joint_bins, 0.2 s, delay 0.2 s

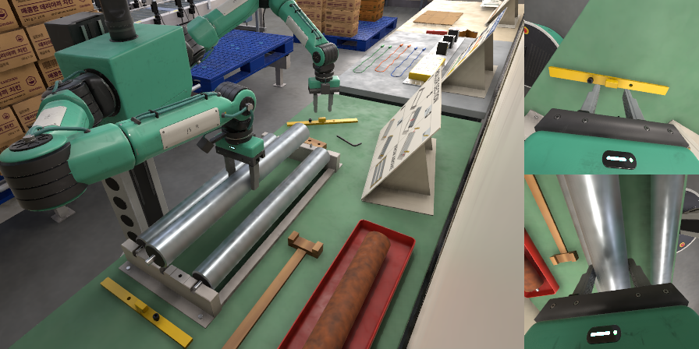R joints 103 47 -98 117 98 -88 -9, 508 -190 1000, 0 -1 -100, -98 19 -1, 59. L joints -48 121 27 106 104 -61 146, 533 434 905, 0 0 -100, 91 41 0, 44. Torso joints 603. Base. Camera 856 -779 1517, -36 72 -59, 91 41 -6

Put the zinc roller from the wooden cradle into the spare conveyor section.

119 121 123 132 117 136 139 114 127 128 128 128 128 128 128 101 129 128 128 128
